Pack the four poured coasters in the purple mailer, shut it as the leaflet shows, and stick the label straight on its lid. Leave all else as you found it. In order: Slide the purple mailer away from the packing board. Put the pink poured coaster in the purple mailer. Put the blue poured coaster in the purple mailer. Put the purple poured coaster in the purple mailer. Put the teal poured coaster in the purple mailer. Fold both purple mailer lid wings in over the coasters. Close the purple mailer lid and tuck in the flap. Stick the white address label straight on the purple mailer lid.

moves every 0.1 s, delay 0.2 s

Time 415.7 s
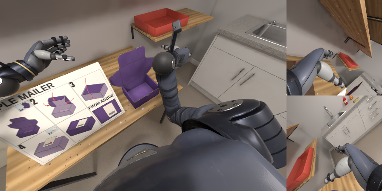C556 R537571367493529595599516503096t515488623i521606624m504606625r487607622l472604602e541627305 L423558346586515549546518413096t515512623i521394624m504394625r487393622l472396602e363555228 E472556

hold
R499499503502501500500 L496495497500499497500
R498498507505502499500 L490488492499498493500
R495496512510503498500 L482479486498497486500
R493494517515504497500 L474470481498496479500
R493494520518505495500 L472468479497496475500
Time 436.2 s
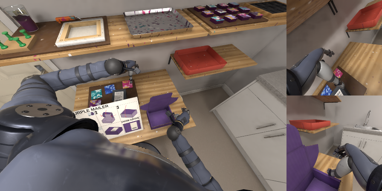C558 R558668318497578563594481529051t515515624i521581625m504582625r488579622l473580609e570634207 L483621366513598515471519406096t515512623i523394624m506394625r490460566l479461560e391584314 E522558

R495520504499502510500t500507500i500498500m500499500
R498518505499502505500t500501500m500498500
R499510504500501502500t500504500i500497500
R499503501500500501500t500498500i500499500m500499500e503500503
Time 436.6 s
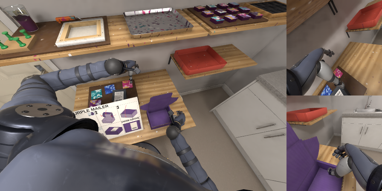C558 R554677319485577562597499525043t515520625i521577625m504577625r488577622l472578609e566634209 L483621366513598515471519406096t515512623i523394624m506394625r490460566l479461560e391584314 E522558

hold
Ri500501500
hold
hold
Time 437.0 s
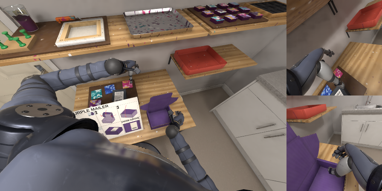C558 R554678320484577562597500524042t515518625i521576625m504576625r488577622l472578609e567634209 L483621366513598515471519406096t515512623i523394624m506394625r490460566l479461560e391584314 E522558

R502504503t500505500i500495500m500495500r500495500l500496500
R503509507i500495500
R502514509t500505500i500495500m500495500r500495500l500496500
R501517508t500504500i500495500m500495500r500495500l500495500
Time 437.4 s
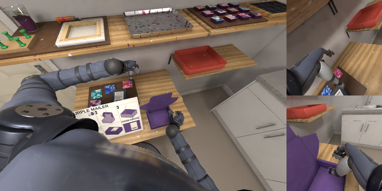C558 R555681322484577562597500524034t515522625i521571625m504571625r488572622l472575609e567635211 L483620366514598515471519406096t515512623i523394624m506394625r490460566l479461560e391584314 E522558

R499518507t500504500i500495500m500495500r500495500l500495500
R499515506t500504500i500495500m500495500r500495500l500495500
R499511504t500505500i500495500m500495500r500495500l500495500
R499507502t500505500i500495500m500495500r500495500l500495500
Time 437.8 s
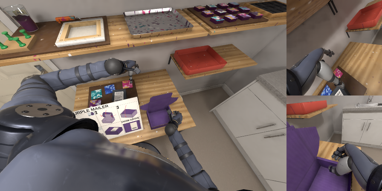C558 R554687325484577562597500524025t515526625i521566625m504566625r488567622l472569609e564635214 L483621366513598515471519406096t515512623i523394624m506394625r490460566l479461560e391584314 E522558

R500503501t500505500i500495500m500495500r500495500l500495500
Rt500505500i500495500m500495500r500495500l500494500
Rt500505500i500495500m500495500r500495500l500494500
Rt500506500i500495500m500495500r500494500l500494500
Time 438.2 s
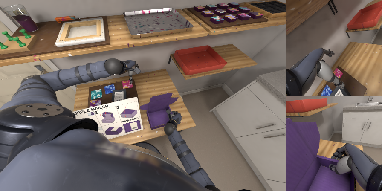C558 R554689325484577562597500524013t515532625i521560625m504560626r488560622l472563609e564635215 L483621366513598515471519406096t515512623i523394624m506394625r490460566l479461560e391584314 E522558

Rt500506500i500495500m500495500r500494500l500494500
Rt500501500i500496500m500499500r500494500l501494500
Rt500508497i500497498m500498498r500498499
Rt501514495i500495498m500498498r500497499
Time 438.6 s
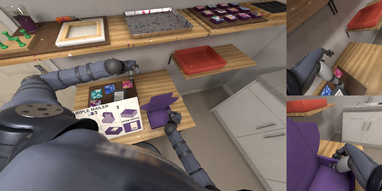C558 R554689325484577562597500524007t515534626i521556626m504556626r487555623l472555610e564635215 L483621366513598515471519406096t515512623i523394624m506394625r490460566l479461560e391584314 E522558

Rt501519493i500494497m500497498l500499500
R503500500500502500500t501516494i499493497
R508500500500503500500i499492497m500496499r501497499
R515500500500506500500e503499502
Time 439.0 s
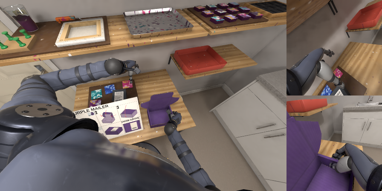C558 R555689325485577562597500523005t516536624i521556625m504555625r487554622l472553610e564635215 L483621366513598515471519406096t515512623i523394624m506394625r490460566l479461560e391584314 E522558

R522500500500508500500t500515495
R526500500500510500500
R527500500500511500500
R527500500500511500500
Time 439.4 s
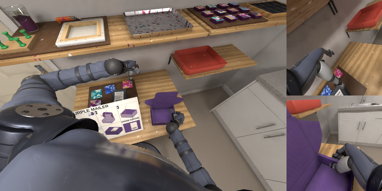C558 R564690325492577563599500512005t516535624i521556625m504555625r488553622l472553610e564635216 L483621366513598515471519406096t515512623i523394624m506394625r490460566l479461560e391584314 E522558

R528500500500510500500
R526500500500510500500e504500506
R524500499500510500500
R517500500500507500500
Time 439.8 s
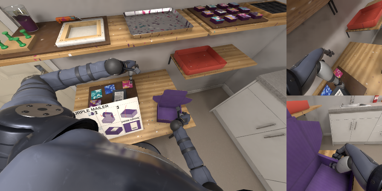C558 R576689325503577564600500496005t516535625i521556625m504555625r488553622l472553610e565635219 L483621366514598515471519406096t515512623i523394624m506394625r490460566l479461560e391584314 E522558

R510500500500504500500
R505500500
hold
hold
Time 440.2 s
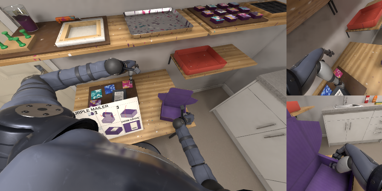C558 R582689325507577564599500489005t516535625i521556625m504555625r488553622l472553610e565635220 L483620366514598515471519406096t515512623i523394624m506394625r490460566l479461560e391584314 E522558

Rt500508498i500496499m500499499r500499499 L496510505
Rt499500500i500499500m500499500r500499500 L492522511500499500500
Rt500499500i500502500m500502500r500502500l500502500 L489531515499498500500
R499498500t500498500i500503500m500503500r500503500l500503500 L487537518500497500500
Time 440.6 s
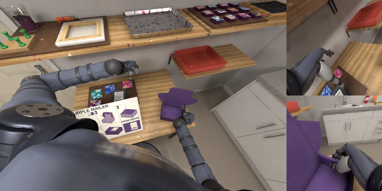C558 R582689325507577564599500489006t516534625i521556626m504555625r488553622l472553610e565635220 L481625369513598515472518406096t515512623i523394624m506394625r490460566l479461560e390585313 E522558

R499489496t500497500i500504500m500504500r500505500l500505500 L486541520500496500500
R499477491t500493500i500508500m500509500r500512500l500510500 L485542521500495499500
R500466487498496498500t500488500i500514500m500514500r500515500l501514500 L484540523501493497500
R504458484496492497500m500512500l500512500e520494480 L483538524501492496500
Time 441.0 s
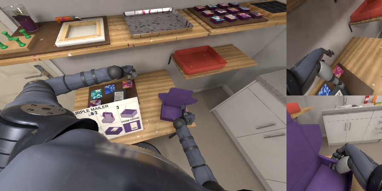C558 R581682322507577563599499490019t516528625i521563626m504563625r488563622l472561610e565635217 L474645379513598515479518404096t515512623i523394624m506394625r490460566l479461560e391590310 E522558

R511455484493490498500t499494499r500508500l501509500e530491482 L482535528498494497500
R517456483490487500500m500503500l500507500e537487485 L482534532494496499500
R522459482491485501500e543482482 L483533534490494501500
R525462479494484502500e548475475 L484532534489490503500
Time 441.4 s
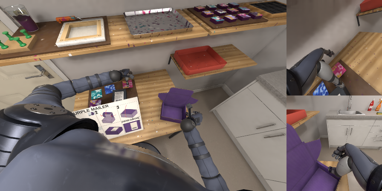C558 R586663315498584554600497508037t515521624i521573626m504573625r488573622l473574610e577632209 L466661392515598510488512401096t515512623i523394624m506394625r490460566l479461560e395595311 E522558

R528467473498483501500 L486533532492488506500
R528472467503483500500 L488536528496487509500
R526478461507485497500 L491537521498487509500e541516514
R523483457509487494500 L494536516499488508500
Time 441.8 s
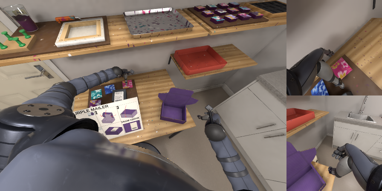C558 R596651303486585551596498529037t515521624i521573626m504573625r488574622l473575610e598617192 L460675403507600501503501400096t515512623i523394624m506394625r490460566l479461560e409601318 E522558

R517488458510490491500 L496530509500491506500
R512492463511493488500 L499523503500495503500
R507495469510497486500 L499511501
R504497475509500484500e454507466 L499503500
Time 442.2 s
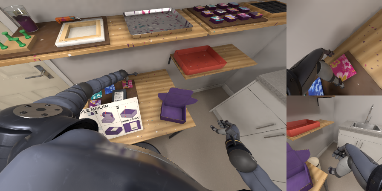C558 R604644285489578562587478543037t515521624i521573626m504573625r488574622l473575610e601596169 L458689408498600499516500401096t515512623i523394624m506394625r490460566l479461560e423606321 E522558

R502499482507501484500
R501501487506501485500
R501501492504500489500
R501502495502499492500
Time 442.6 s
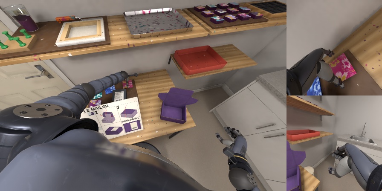C558 R606643278505572569580456540037t515521624i521573626m504573625r488574622l473575610e582599158 L458689408498600500516500401096t515512623i523394624m506394625r490460566l479461560e424606322 E522558

hold
hold
R500500500500500500500
hold
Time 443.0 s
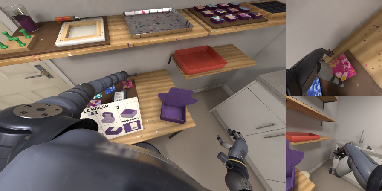C558 R606643277509571570577450541037t515521624i521573626m504573625r488574622l473575610e576601156 L458689408498600500516500401096t515512623i523394624m506394625r490460566l479461560e424606321 E522558

L500501500
L500505500
L501510501
L501514501
L501516501
L501516500
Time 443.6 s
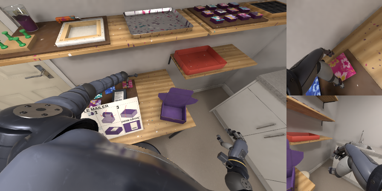C558 R606643277509571570577450541037t515521624i521573626m504573625r488574622l473575610e576601156 L459692408498600500516500401096t515512623i523394624m506394625r490460566l479461560e428608322 E522558

L500513500
L499509500
L500506500
hold
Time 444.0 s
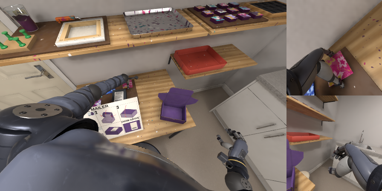C558 R606643277509571570577450541037t515521624i521573626m504573625r488574622l473575610e576601156 L458698408498600500516500401096t515512623i523394624m506394625r490460566l479461560e433609322 E522558

Li501500500
Lm501501500
hold
Lt501495502i500508502
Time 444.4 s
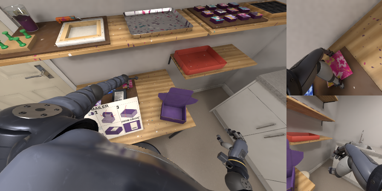C558 R606643277509571570577450541037t515521624i521573626m504573625r488574622l473575610e576601156 L459699409498600500516500401096t515513623i524393624m506393625r490460566l479461560e434609322 E522558

Li500509502
Li500509501
Lt500496501i500502500
Lt500497501i500502501m500503501
L499503499t501491503i500505502m500506501r500500498l500500498
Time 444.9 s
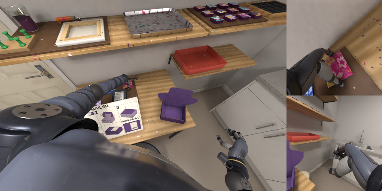C558 R606643277509571570577450541037t515521624i521573626m504573625r488574622l473575610e576601156 L459698409498600500516501401096t515512623i524399625m507393625r490460566l479461560e434609322 E522558

Lt501492503m500505501r500500497
Lr500500497l500500497
Lt501490503i499507501m500504500r500500497
Lt501488503i499508501m500505500r500500497l501500498
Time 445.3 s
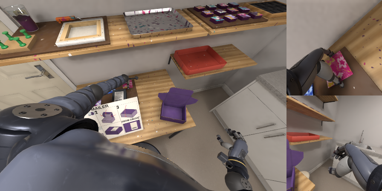C558 R606643277509571570577450541037t515521624i521573626m504573625r488574622l473575610e576601157 L459698409498600501516501401096t515511623i524399625m507396626r490460563l479461557e434609322 E522558

Lr500500497l501499498
Lt501487504i500509502l500499498
L499503499t501486504r500499498l500500498
L499502499t501485504i500510502m500504501r500499498l500500498
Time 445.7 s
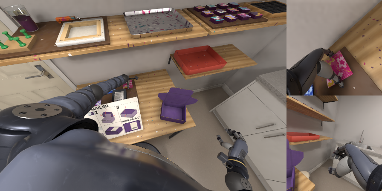C558 R606643277509571570577450541037t515521624i521573626m504573625r488574622l473575610e576601156 L459698409498600501516501401096t515510623i524399625m507398625r490460560l479460555e433609322 E522558

L499501499t501484504i499511502m499505501l500499498
L499499499r499499498
L499496499
L499493499
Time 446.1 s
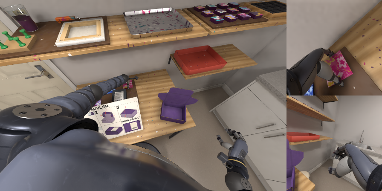C558 R606643277509571570577450541037t515521624i521573626m504573625r488574622l473575610e576601156 L459698408498600500516500401095t515509624i524399625m506398625r490459558l478459552e433609321 E522558

L500490499500502500500i499512502m500505500r500499499l500499499
L501487500501504500500
L504481498502509500500
L507476495504513499500e470490496
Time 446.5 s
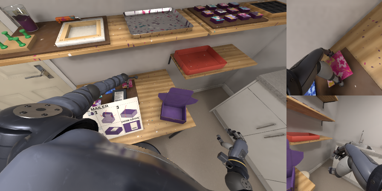C558 R606643277509571570577450541037t515521624i521573626m504573625r488574622l473575610e576601156 L459693408498600501511501401095t515509624i523399625m506399625r490457556l478458551e428608321 E522558

L512469490507515499500e465489493
L517464486510515499500e465491490
L521461483512514499500e468492489
L523461480512513499500
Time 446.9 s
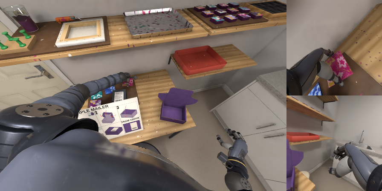C558 R606644277509571570577450541037t515521624i521573626m504573625r488574622l473575610e576602156 L464681405500599512492512401095t515509624i523399625m506399625r490457556l478458551e414604318 E522558

L526461478512513499500
L527462476512514499500t500486503
L527465472511514499500
L527468469510515500500
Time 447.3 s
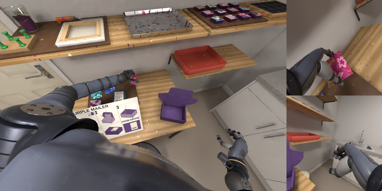C558 R606644277509571570577450541037t515521624i521573626m504573625r488574622l473575610e576601156 L475664396505595530473530409095t515509624i523400625m506399625r490457556l478458551e403602313 E522558

L528471467509516501500
L528474465508516501500e490493496
L529479463507517501500e492493498
L528482462506517501500e494495498
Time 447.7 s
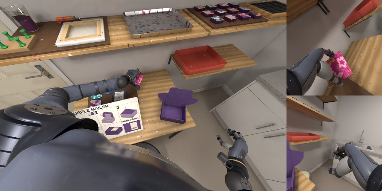C558 R606644277509571570577450541037t515521624i521573626m504573625r488574622l473575610e576602156 L487651382513590541452542423095t515509624i523400625m506400625r490457556l478458551e398600310 E522558

L528485460505517501500e496497499
L528488459504518502500
L528491458503518502500
L528494458502518502500
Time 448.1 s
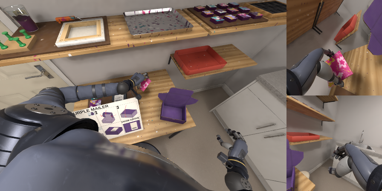C558 R606644277509571570577450541037t515521624i521573626m504573625r488574622l473575610e576602156 L500644364522587544433546442095t515509624i523400625m506400625r490457556l478458551e396598309 E522558

L530498458501518503500t499485503m501503500
L531501459500518504500
L533505461499518504500e519501516
L534509464498518505500
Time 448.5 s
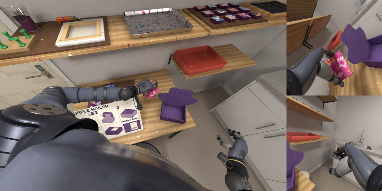C558 R606644277509571570577450541037t515521624i521573626m504573625r488574622l473575610e576602156 L513643345529587539418544463095t514509624i524400625m507399625r490457556l478458551e400599312 E522558

L537514469497517507500
L539518473496515509500t502485503
L541522481495513511500
L541526488494512512500
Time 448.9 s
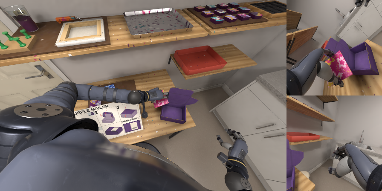C558 R606644277509571570577450541037t515521624i521573626m504573625r488574622l473575610e576602156 L529649331528592528407533484095t513509624i524400625m507399625r490457556l478458551e414601321 E522558

L541528493493512512500
L539529497492512513500
L536530501493512512500
L531530502493513511500
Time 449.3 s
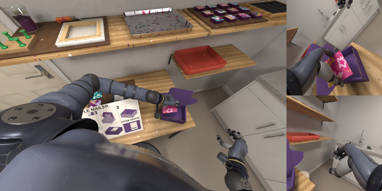C558 R606644277509571570577450541037t515521624i521573626m504573625r488574622l473575610e576602156 L547662326514598515401514500094t515509624i524400625m507399625r490457556l478458551e440597332 E522558

L523527503495513509500
L517521505497513506500
L509517502498509502500e522503494
L502514500499505500500e505514492
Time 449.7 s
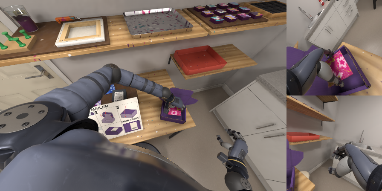C558 R606644277509571570577450541037t515521624i521573626m504573625r488574622l473575610e575602156 L557675327501600506402500520094t515509624i524400625m507399625r490457556l478458551e464587335 E522558

L498509499m499504501
hold
hold
hold
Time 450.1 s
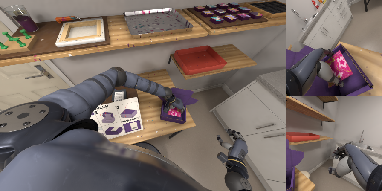C558 R606644277509571570577450541037t515521624i521573626m504573625r488574622l473575610e576602156 L558679328502600505403500524094t515509624i524400625m506399626r490457556l478458551e466591333 E522558

L500509500
L499519501
L499526500
L500528500
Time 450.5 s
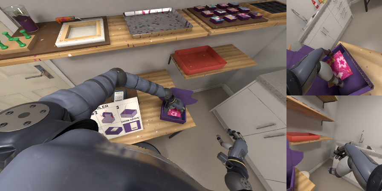C558 R606644277509571570577450541037t515521624i521573626m504573625r488574622l473575610e576602156 L558683328501600505403500524094t515509624i523400625m506399626r490457556l478458551e466594331 E522558

L500529500
L500527500
L500521500
L500514500
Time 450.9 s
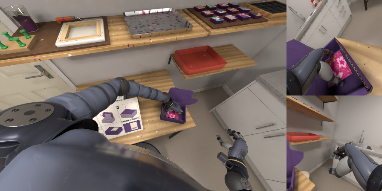C558 R606644277509571570577450541037t515521624i521573626m504573625r488574622l473575610e576602156 L558695328501600505403500524094t515509624i523400625m506399626r490457556l478458551e469603324 E522558

L500508500
L500504500
hold
hold
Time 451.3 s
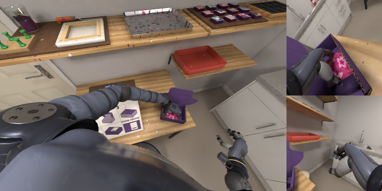C558 R606644277509571570577450541037t515521624i521573626m504573625r488574622l473575610e576602156 L558699328502600505403501524094t515509624i523400625m506400626r490457556l478458551e471607321 E522558

Lt500489502i500509501m500502500
Lt500496501i500503501m500501500
Lt500501500i500499500m500499500
Lt500502499i500498500m500498500
L500501500t500502499i500498500m500496500
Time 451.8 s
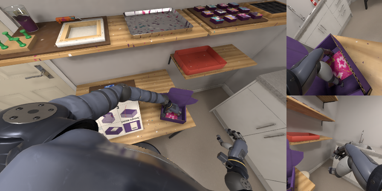C558 R606644277509571570577450541037t515521624i521573626m504573625r488574622l473575610e576602156 L558700328502600505403501524096t514510624i524399625m506399625r490457556l478458551e470607321 E522558

Lt500502499i500496499
Lm500496501
Lm500496501
hold
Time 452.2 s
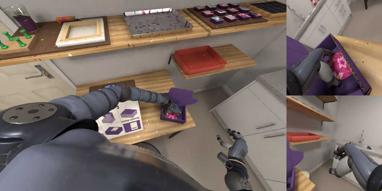C558 R606644277509571570577450541037t515521624i521573626m504573625r488574622l473575610e576602156 L558700328502600505403501524096t514513622i524396624m506397625r490457556l478458551e471607321 E522558

Lm500496500
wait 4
Lm500497499
hold
hold
Lm500499500
Lm499500500
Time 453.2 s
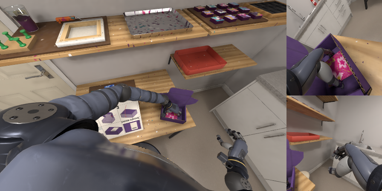C558 R606644277509571570577450541037t515521624i521573626m504573625r488574622l473575610e576602156 L558700328502600505403501524096t514513622i524394624m506393625r490457556l478458551e471607321 E522558

hold
Lm500501500
hold
Lm500501501
Lm500502501
hold
hold
Lm500502501
hold
hold
Lm500503500
hold
hold
hold
hold
hold
Lm500503501
hold
hold
Lm501504501
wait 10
Lm500504500
L499499500
L500488500e498487512
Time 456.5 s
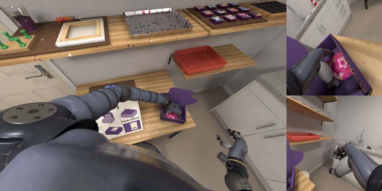C558 R606644277509571570577450541037t515521624i521573626m504573625r488574622l473575610e576602156 L558700328502600505403501524096t514513622i524394624m507395626r490457556l478458551e470607321 E522558

L501474501
L500464501500497500500i500499500m500497500r500501502l501502502
L497462499500493500500m500496499r500502506l500501503
L491467497501491498500l501502505
